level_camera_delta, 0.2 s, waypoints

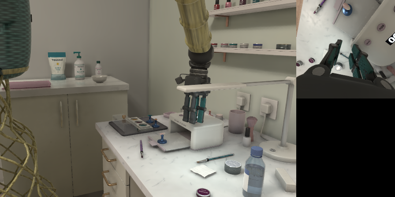R 166 259 868, -8 99 -7, 76 10 64, 32. Camera 394, 0 22 98, 100 -1 0

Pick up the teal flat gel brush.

R519500491499467500497
